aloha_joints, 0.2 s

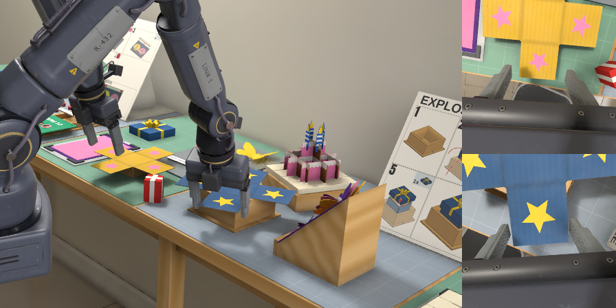R joints -5 41 -6 110 -8 14 -36, 496 -144 57, 27 24 -93, 66 -75 0, 87. L joints -9 28 1 132 -82 29 102, 391 189 88, 31 11 -95, 34 -94 0, 78. Torso joints 528. Camera -176 -1228 613, 51 80 -33, 85 -52 6
[-0.149, 0.481, 0.011, 2.309, -1.427, 0.500, 1.781, 0.71, -0.083, 0.709, -0.104, 1.915, -0.143, 0.251, -0.626, 0.79, 0.528]

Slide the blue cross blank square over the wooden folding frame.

[-0.149, 0.482, 0.011, 2.308, -1.426, 0.500, 1.781, 0.71, -0.077, 0.714, -0.103, 1.912, -0.143, 0.250, -0.629, 0.75, 0.528]
